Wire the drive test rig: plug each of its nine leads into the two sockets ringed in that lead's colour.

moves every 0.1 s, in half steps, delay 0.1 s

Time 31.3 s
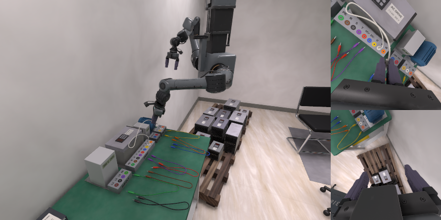C526 R509587628484598492426493567094e559509702 L474647506465593512493485599010e558564459

L489492621490532520500e449488535
L505526615499532539500e486524503
L520548601508528552500
L528552571512518551500
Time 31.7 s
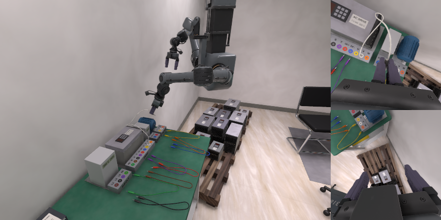C526 R509586628484598492426493567094e559509702 L471647534450585516522495597010e548566465

L526546544514510544500
L524542530514508538500e557596464
L524542525513508536500e560606472
L523546523511506536500e554610485
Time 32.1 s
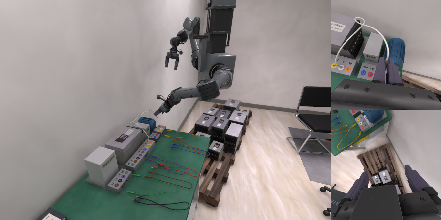C526 R509586628484598492426493567094e559509702 L476656544430566527531495595010e555580459

L522550520508502535500e539610501
L520550514508502535500e523600515
L521556516508502535500e508598529
L521570516508502535500e498598541
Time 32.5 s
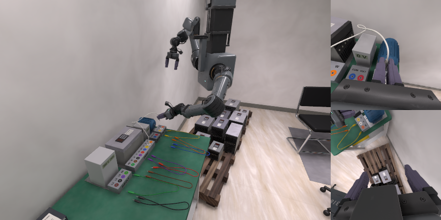C526 R509586628484598492426493567094e559509703 L481666550417545534537496593010e562602459

L521576516507502531500
L514564510506500521500
L508544504502500510500
L502522499
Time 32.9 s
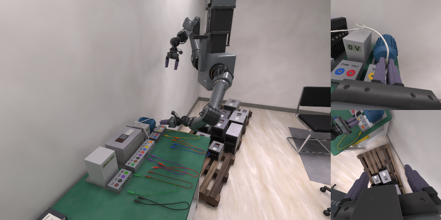C526 R509586628484598492426493567094e559509702 L485681553410523537538499592010e562622469

hold
hold
hold
L499506498
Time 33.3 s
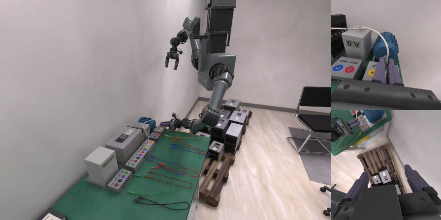C526 R509586628484598492426493567094e559509702 L486683553410523537538500592010e562623469

L499512498
L500514500
L500514500
L504514501
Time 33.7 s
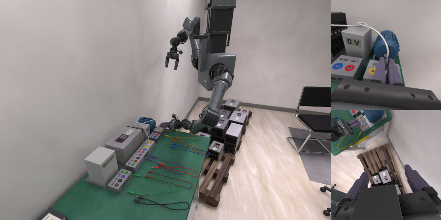C526 R509586628484598492426493567094e559509703 L485685553410523538539500592010e562624470

L508514497
L508512497
hold
hold
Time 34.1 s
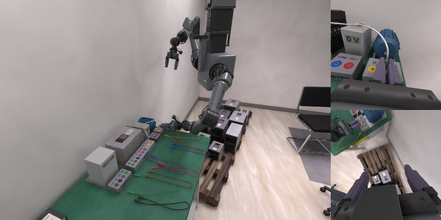C526 R509586628483598492426493567094e559509703 L486687553410522538538500592010e562625471

L504514499
L504524499499498496500
L504528499498498494500
L506526500
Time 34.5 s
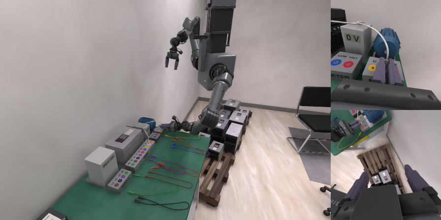C526 R509586628484598492426493567094e559509702 L486689553410522537538500593010e562626472

L508528499
L508526499496500495500
L506520500496500495500
L504512499497500497500
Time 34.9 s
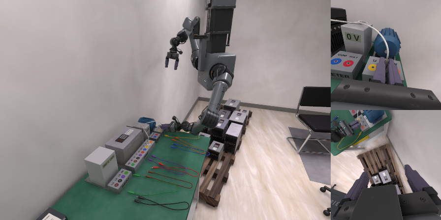C526 R509587628483598492426493567094e559509703 L486689553409521537538499593010e562627472

hold
L502510499
hold
hold
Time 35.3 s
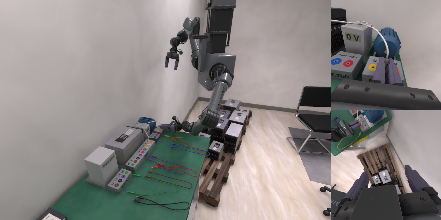C526 R509587628484598492426493567094e559509703 L486689553409521537538500593010e562627472

L502506499499500498500
L500502500500500500510e492496501
L500502500500500500509
hold
hold
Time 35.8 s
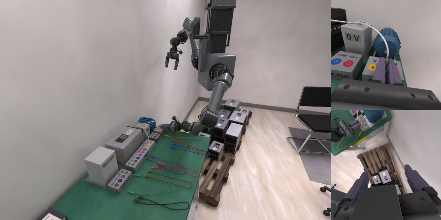C526 R509586628484598492426493567094e559509703 L486689553409521537538499593013e561626472

L500500500
hold
L502496499
L513478495501500497500
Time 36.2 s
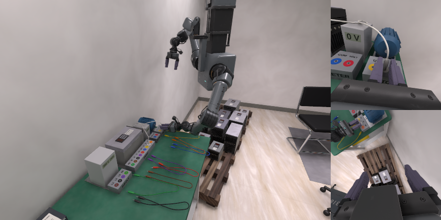C526 R509586628484598492426493567094e559509703 L486688553410521537538500593019e561626472

L528456488508502493500
L539438478522502479500
L544430475536504464506
L539438478546502451500
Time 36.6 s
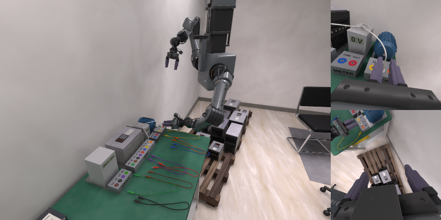C526 R509586628484598492426493567094e559509703 L492678550413527541538484591019e566618465

L529454479552498443500
L521470482550492439500e547420464
L518482481550486437500e538436476
L516492479546478439500e531454485
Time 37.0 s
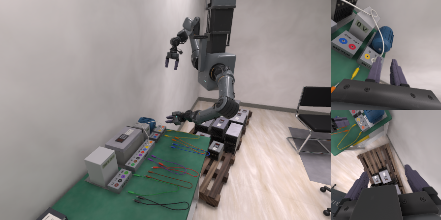C526 R509587628484598492426493567094e559509703 L499669545428546552513435575025e580596452

L516498479543472438500e526464489
L516500479541468436500
L516502479537466438500
L513504478534462436500
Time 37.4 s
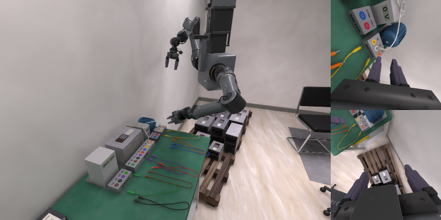C526 R509586628484598492426493567094e559509703 L502668541439559553469421553025e584591451

L514506480533460437500
L516508479529456439500
L518508481524454438500
L519510482521450439500
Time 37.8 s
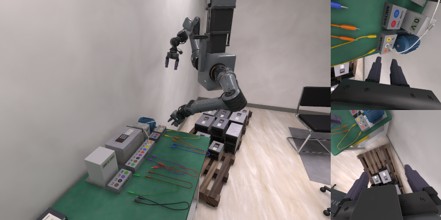C526 R509586628484598492426493567094e559509703 L506670536456574551419442513025e584587450

L517512483517448441500e474490503
L520518484513444442500e467488503
L522522484507442444500
L523530487500440447500
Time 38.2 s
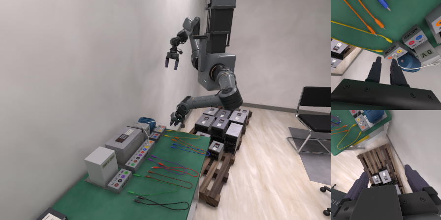C526 R509587628484598492426493567094e559509702 L510673532469584545406477477025e580585451

L524538491493438451500
L523546494485442463500
L522550496479450471500
L520548501481462482500
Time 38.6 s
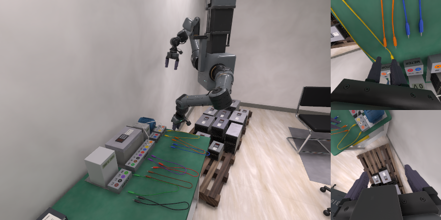C526 R509586628484598492426493567094e559509702 L516683530483596524424503435025e564587455

L513538502482474492500
L509522501488486496500
hold
hold
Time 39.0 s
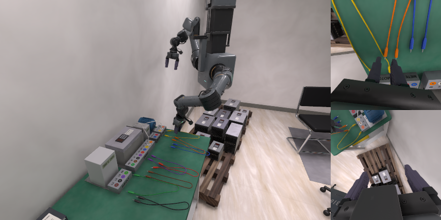C526 R509586628484598492426493567094e559509702 L517688531484598514433500426025e556590459

L499500498
L500502500
L499512503499498496500
L499526503495496491500e466504519
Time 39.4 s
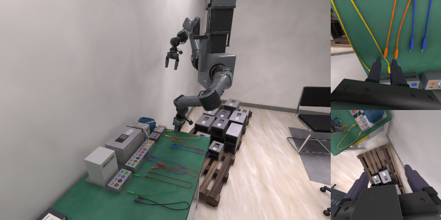C526 R509587628484598492426493567094e559510702 L517689531485598513434500425025e555591460

L497538503493496492500
L497544503496496495500
L503544501
L502538499
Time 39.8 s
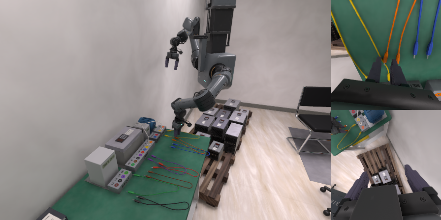C526 R509587628484598492426493567094e559509702 L517698531490599510436501423025e550594464

L500528500
L498518501498500501500
L500510500
L500504500500500500500
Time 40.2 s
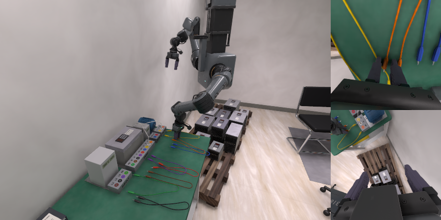C526 R509586628484598492426493567094e559509702 L517703531489599509436500423025e549597465

hold
L500498500500500500475
hold
hold
hold
